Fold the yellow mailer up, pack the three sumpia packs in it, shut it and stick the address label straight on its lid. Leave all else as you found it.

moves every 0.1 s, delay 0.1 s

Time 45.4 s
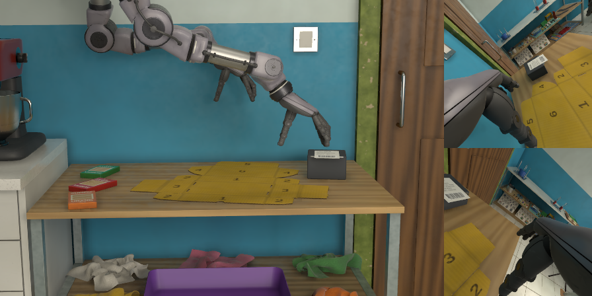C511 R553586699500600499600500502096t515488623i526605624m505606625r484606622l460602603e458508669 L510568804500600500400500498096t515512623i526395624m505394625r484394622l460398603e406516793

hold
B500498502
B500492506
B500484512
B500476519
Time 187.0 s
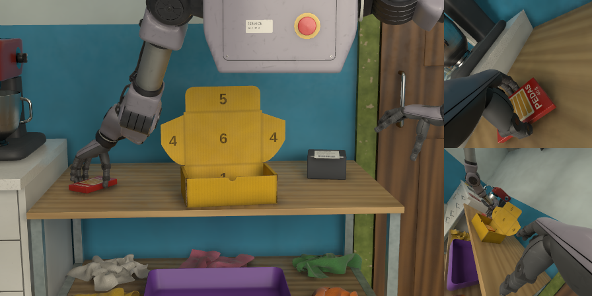C511 R609581671455582535436443551096t515490623i526603625m505604625r484604622l461599605e666519574 L404620745496600494583500444071t515495624i524409625m505409625r485409622l464414609e449560655

L528473461499516500500
L535483453499519500500
L536483451500520499500
L535484451500520499500
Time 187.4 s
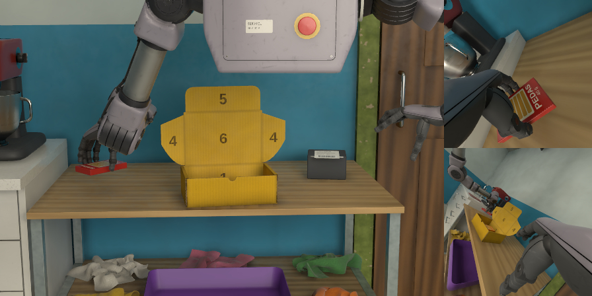C511 R609582671455582535436443551096t515490623i526603625m505604625r484604622l461599605e666519574 L413607733494600495572501430071t515495624i524409625m505409625r485409622l464414609e440568633

L536483450499521499500
L536484452499520499500
L537485454499521499500
L537488463499525499500
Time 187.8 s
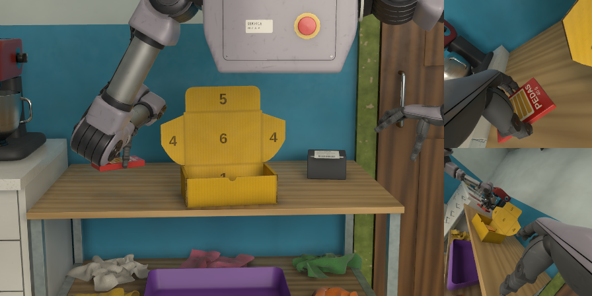C511 R609582671455582535436443551096t515490623i526603625m505604625r484604622l461599605e666519574 L430599709493600498544501410070t515495624i524409625m505409625r485409622l464414609e431568608

L536490473499527499500
L524494486500519500500
hold
hold
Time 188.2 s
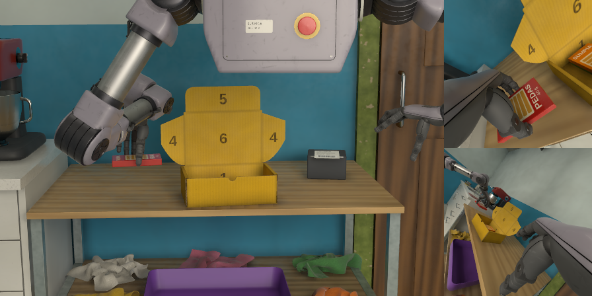C511 R609582671455582535436443551096t515490623i526603625m505604625r484604622l461599605e666519574 L444595696492600500513501401070t515495624i524409625m505409625r485409622l464414609e427565596

L500499500499500499500
hold
L500500500
L501500500500501500500
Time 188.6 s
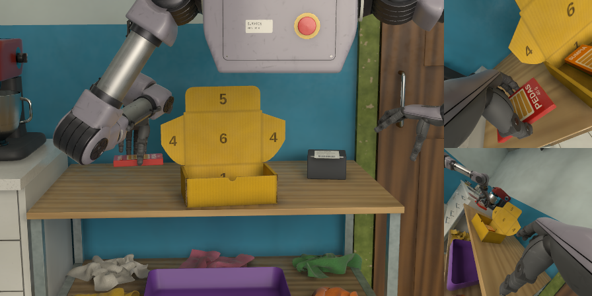C511 R609582671455582535436443551096t515490623i526603625m505604625r484604622l461599605e666519574 L444595696493600499511500401070t515495624i524409625m505409625r485409622l464414609e426564596

L511500501500512500500
L524500503500524500500
L530500506500530500500
L530500508500530499500
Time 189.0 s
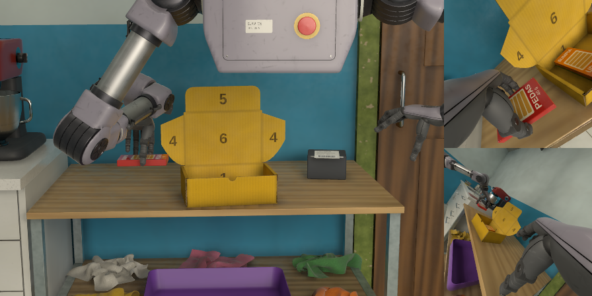C511 R609582671455582535436443551096t515490623i526603625m505604625r484604622l461599605e666519574 L449595697493600500493500400070t515495624i524409625m505409625r485409622l464414609e427565596

L529500508500530499500
L529500508500530499500
L530501508500531499500
L529501507500531500500
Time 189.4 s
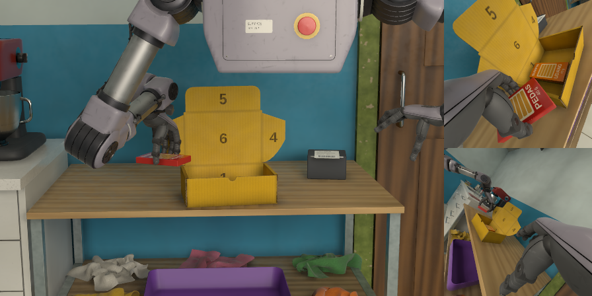C511 R609582671455582535436443551096t515490623i526603625m505604625r484604622l461599605e666519574 L460596700494600503455499411070t515495624i524409625m505409625r485409622l464414609e431568603

L529500507500531500500
L530500508500530499500
L530501508500530499500
L530502508500530500500
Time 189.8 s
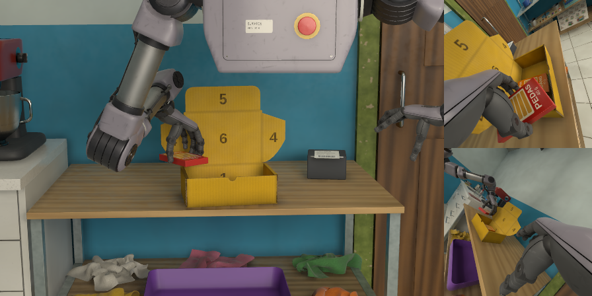C511 R609582671455582535436443551096t515490623i526603625m505604625r484604622l461599605e666519574 L475596703496600506416500445070t515495624i524409625m505409625r485409622l464414609e441573614

L534510510500526500500
L539521513500521499500
L536530512500513500500
L526534510
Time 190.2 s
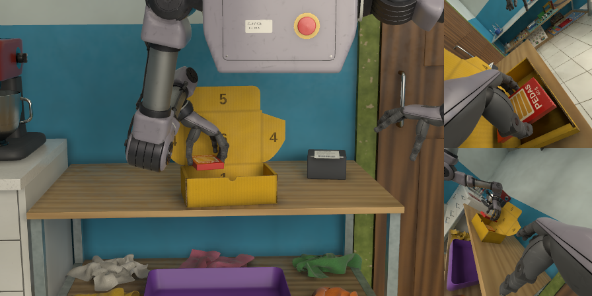C511 R609582671455582535436443551096t515490623i526603625m505604625r484604622l461599605e666519574 L488600707499600507402500478070t515495624i524409625m505409625r485409622l464414609e461576627

L512529506
L503521503
L499510501
L500504500
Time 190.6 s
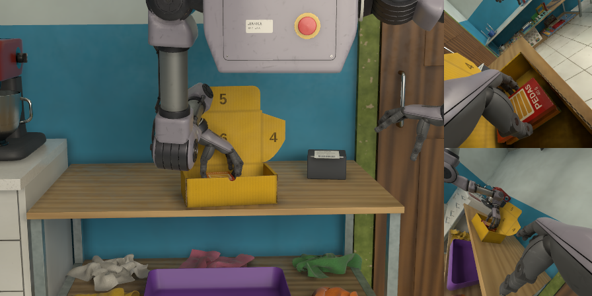C511 R609582671455582535436443551096t515490623i526603625m505604625r484604622l461599605e666519574 L497613711499600507401500486070t515495624i524409625m505409625r485409622l464414609e472577628

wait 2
Lt500493500i500504500m500502500
Lt500497500i500502500m500501500r500501500
Lt500501500i500499500m500499500r500499500
Ll500499500
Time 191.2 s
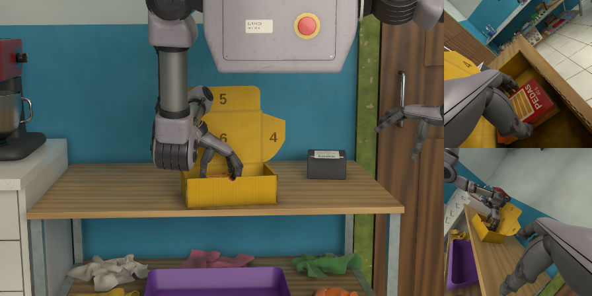C511 R609582671455582535436443551096t515490623i526603625m505604625r484604622l461599605e666519574 L497614711499600507401500486072t515496624i525409625m505409625r485409622l464414609e472577628

Li500499500m500499500r500499500l500498500
Lt500501500i500499500m500499500r500499500
Lt500502500i500497500m500497500r500497500l500498500
Lt500508500i501494500m500494500r499494500l499494498
Lt500510500i501492500m500491500r499491500l498490496
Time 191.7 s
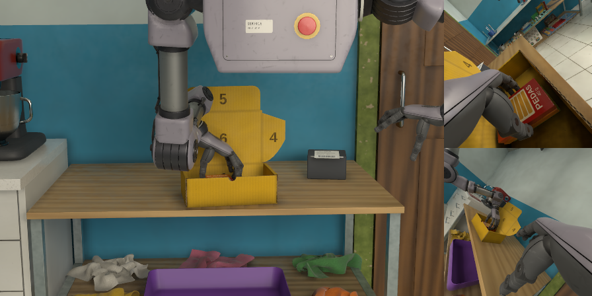C511 R609582671455582535436443551096t515490623i526603625m505604625r484604622l461599605e666519574 L497614711499600507401500486075t515497624i525407625m505407625r485408622l463412609e472577628

Lt500510499i501492500m500490500r499490500
Li500496500m500494500r499494500l498492497
Lt500503500i500498500m500498500r500498500
hold
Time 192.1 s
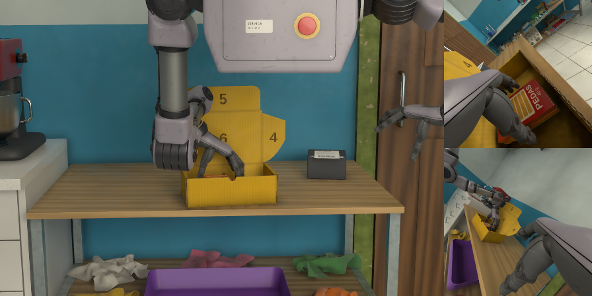C511 R609582671455582535436443551096t515490623i526603625m505604625r484604622l461599605e666519574 L497614711499600507401500486096t515508624i526397625m505396625r484396622l461403606e472577628

hold
hold
hold
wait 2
R490501508500496502500 L495486498t500495500i500504500m500504500r500503500
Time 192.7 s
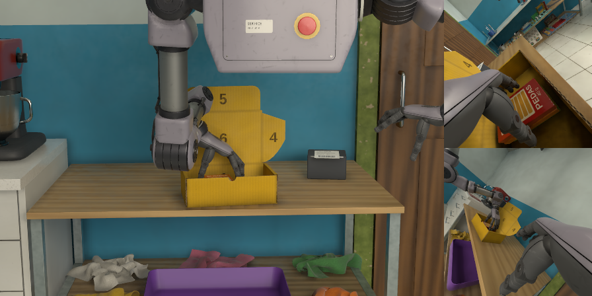C511 R609582671455582535436443551096t515490623i526603625m505604625r484604622l461599605e666519574 L497614711499600507401500486096t515510624i526397625m505396625r484396622l461400604e472577628

R480503517500492504500 L490472497t500492500i499507500m500508500r501507500l501503502
R473505522500491504500 L484467496500500499500t500490500i499509500m500510500r501509500l501505503
R471505526500490504500 L482471493498498496500t500490500i499510500m500511500r501510500l501506503
R468505530500488505500 L483478488495495493500t500489500i499510500m500511500r501510500l501506503
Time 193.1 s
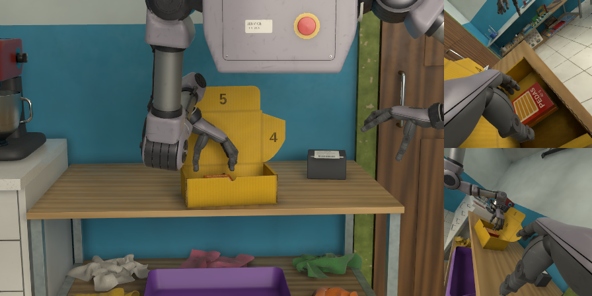C511 R600583678447579530434439543096t515490623i526602625m505604625r484604622l461599605e653544575 L493603709500600507401501485080t515500624i525405625m505405625r485404622l461403606e466577628

R463506532500487505500 L494489489490491487500t500489500i499511500m500511500r501511500l502507503
R461506532500486505500 L510499493486487481500t500494500i500505500m500505500r501510500l502509502
R463505532499486505500 L519502496484484479500t500495500i500505500m500505500r500505500l502510501
R465505530499486505500 L519502497484484479500t500496500i500502500m500501500r500504500l501505500
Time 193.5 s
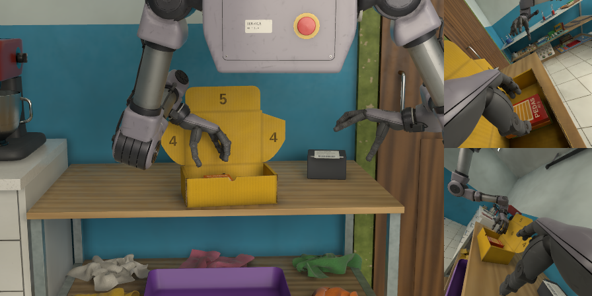C511 R584585692435574518431434530096t515490623i526602625m505604625r484604622l461599605e627569596 L493599704521598492407517469058t515490624i524416625m505416625r486417622l464414610e451574626

R476503519500491504500 L515500498484484479500t501483499i499509500m500504500r500502500l501503500
R490501507 L512498499482484479500t500499500i500502500m500502500
L511496499481484480500
L508496501482485481500
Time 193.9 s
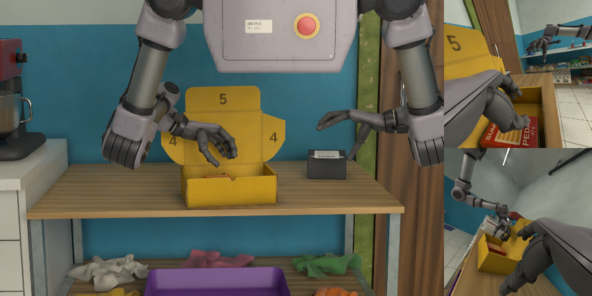C511 R575586698431571510432431523096t515490623i526602625m505604625r484604622l461599605e613572612 L501598703552582477425531442046t516481624i523422625m505419625r486419622l465418610e446573622

L504495503482485481500
L501494504482486481500
L499494505481486481500
L497494506481486482500
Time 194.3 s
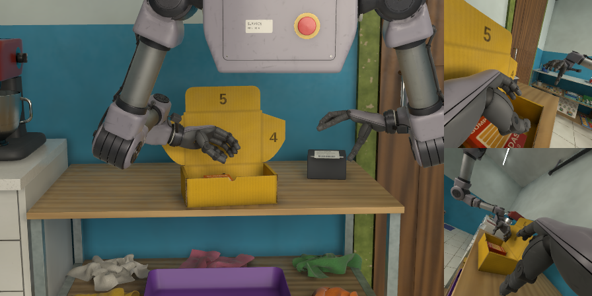C511 R576586698431571510432431523096t515490623i526602625m505604625r484604622l461599605e613572612 L503595704575560472446530421052t515486624i523420625m505419625r486420622l465419610e441572619

L494494508480486482500
L492494509480486482500
L490494509481486482500
L490495509481487483500
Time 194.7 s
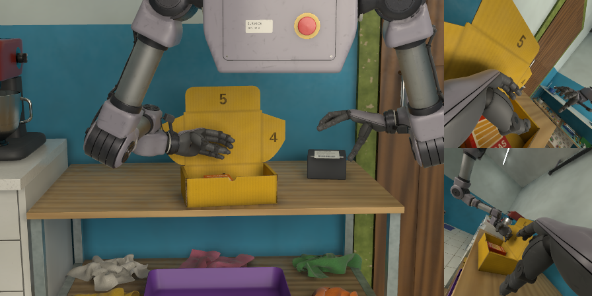C511 R576586698431571510432431523096t515490623i526602625m505604625r484604622l461599605e613572612 L501590708594524478474512404052t515486624i524420625m505419625r486420622l465419610e437571616

L494497505488492489500
L498499502
hold
L500500500500500500500
